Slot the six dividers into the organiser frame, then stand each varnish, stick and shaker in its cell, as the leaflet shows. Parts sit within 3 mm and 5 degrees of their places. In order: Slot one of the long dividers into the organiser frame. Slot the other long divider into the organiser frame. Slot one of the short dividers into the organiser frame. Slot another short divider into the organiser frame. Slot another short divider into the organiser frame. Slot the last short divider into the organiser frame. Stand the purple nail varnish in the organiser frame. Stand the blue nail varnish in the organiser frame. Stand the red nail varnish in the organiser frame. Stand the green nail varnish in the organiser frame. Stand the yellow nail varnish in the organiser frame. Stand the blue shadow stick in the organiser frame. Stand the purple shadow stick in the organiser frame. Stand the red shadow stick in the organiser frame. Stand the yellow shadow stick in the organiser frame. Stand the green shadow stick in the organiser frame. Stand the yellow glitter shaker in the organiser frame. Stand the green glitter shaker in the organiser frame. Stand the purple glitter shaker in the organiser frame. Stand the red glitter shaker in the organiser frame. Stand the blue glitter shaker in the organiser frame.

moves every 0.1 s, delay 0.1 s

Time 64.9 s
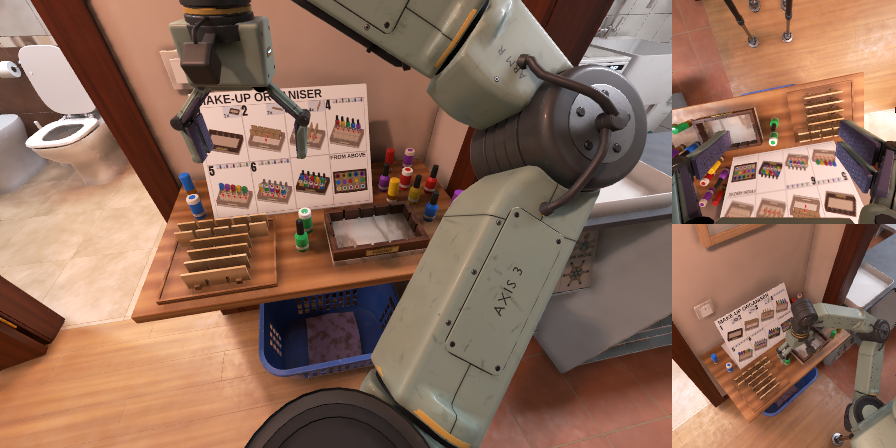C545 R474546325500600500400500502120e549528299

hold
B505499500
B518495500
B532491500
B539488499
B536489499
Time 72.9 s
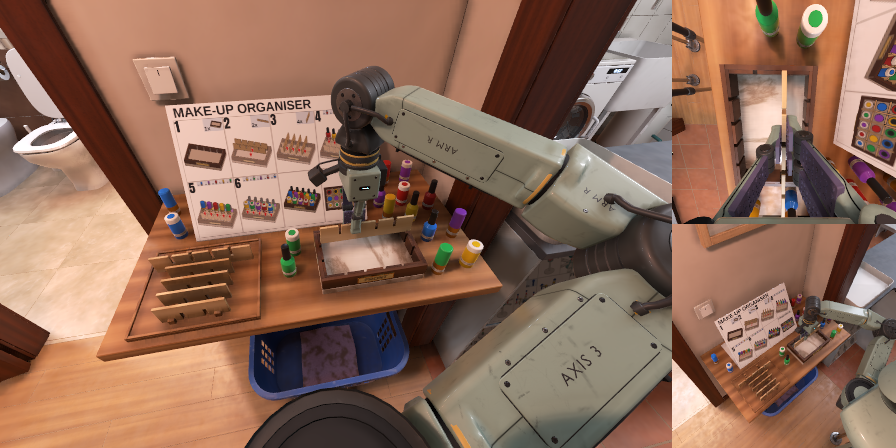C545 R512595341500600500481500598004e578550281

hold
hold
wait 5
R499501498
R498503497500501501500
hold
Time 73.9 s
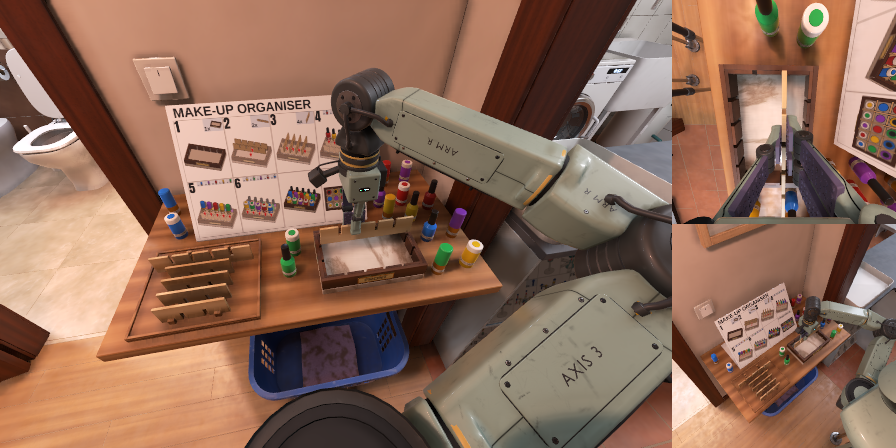C545 R512595341500600500481500598004e578550281

hold
R500501500
hold
hold
hold
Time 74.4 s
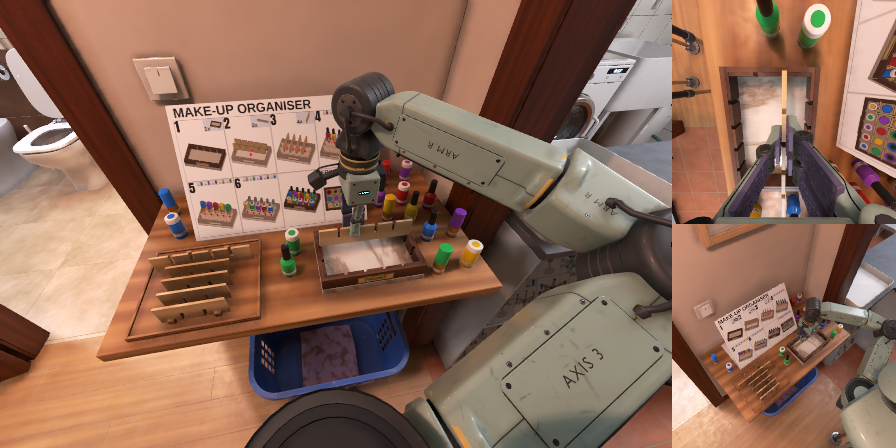C545 R512596340499600500482499598004e578551281

R499501500
R499503500
R500504500
hold
R500501500
hold
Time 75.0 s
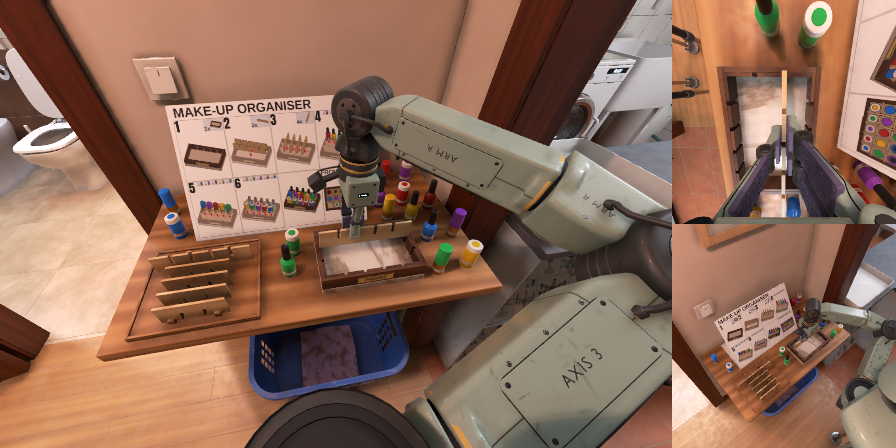C545 R511597340499600500482499598004e578552281

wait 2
R500506500
R500512500
R500514500
R500512500
R500509500
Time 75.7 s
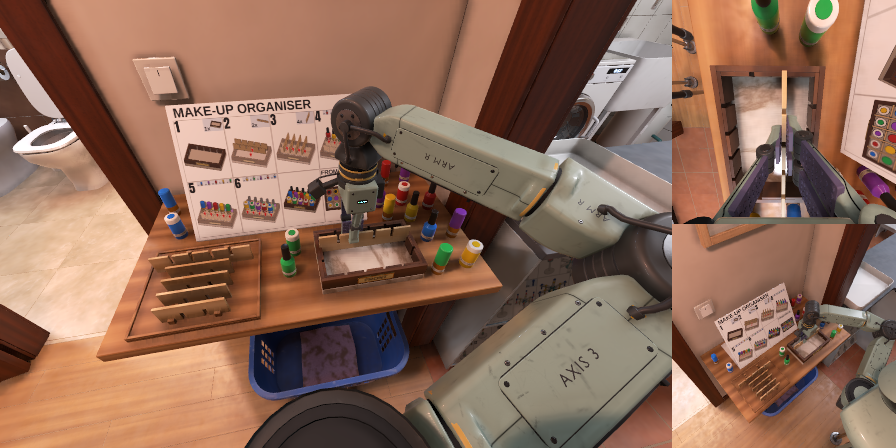C545 R511601340499600500482500598004e579554281

R500506500
hold
hold
hold
R500500500500500500510
hold
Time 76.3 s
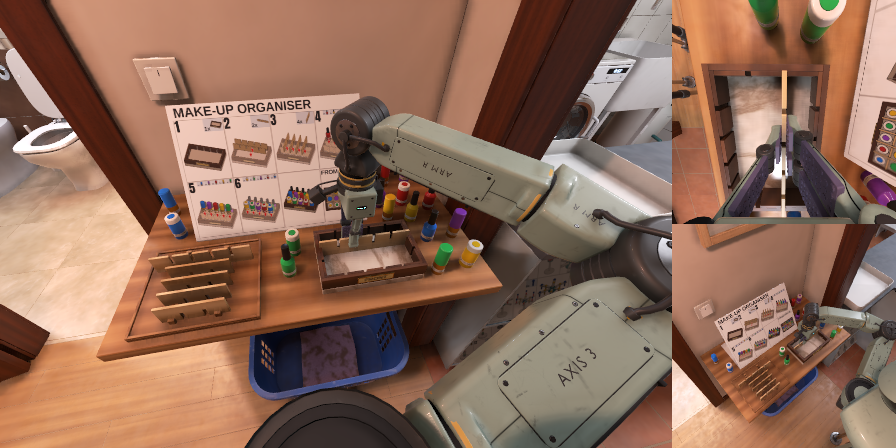C545 R511604340500600501482499598004e579555281

hold
hold
hold
hold
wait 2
R499486500
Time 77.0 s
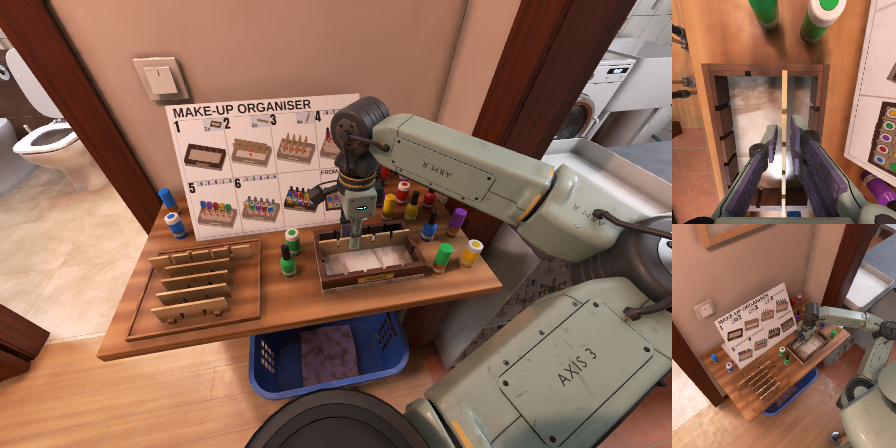C545 R511604340500600501482499598016e579555281

R494473499
R477470497
R459475496
R448483495
R445490494
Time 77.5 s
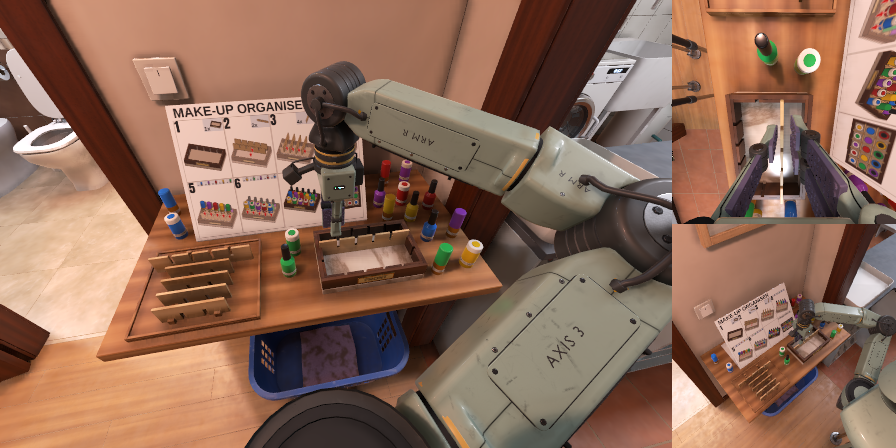C545 R499592339500600501482499598016e574547286

R445495494
R445496494e466499535
R443496494e462502536
R443497494500499501500
R444497494e456499530
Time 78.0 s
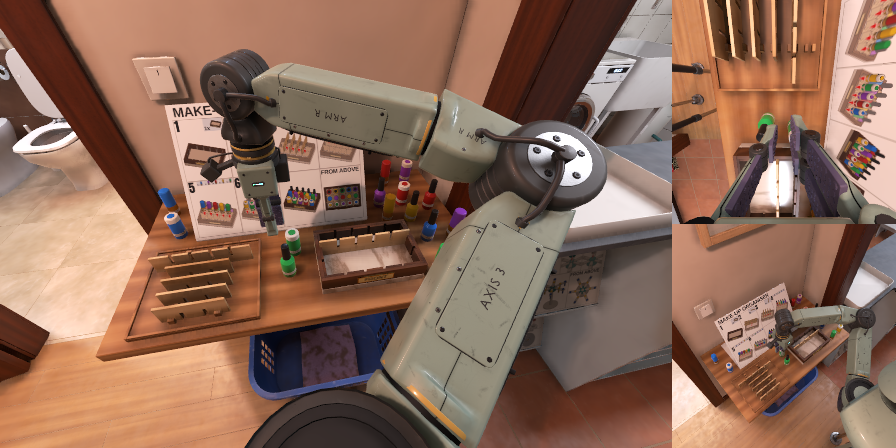C545 R468589336500600500482500598016e555542304

R445496494e454506530
R443499494e450503526
R443502494500500500500
R446508494
R452516495
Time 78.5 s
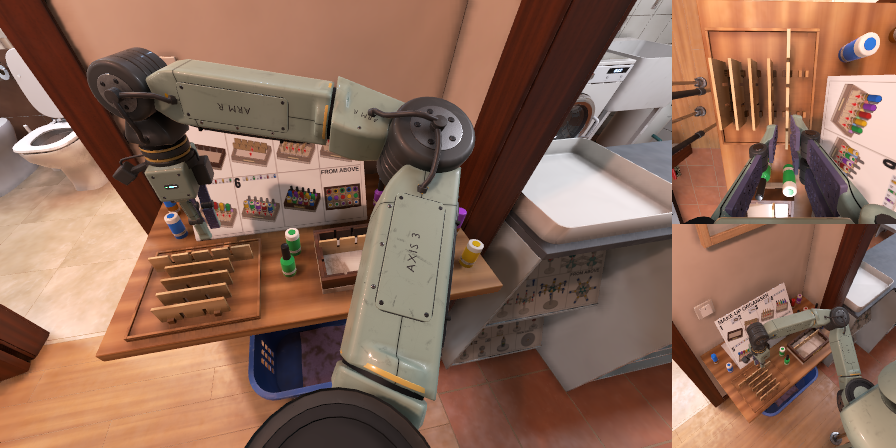C545 R438588333501600500481500598016e529541319

R467524497
R482527498
R495521500
R499512500
R500505500
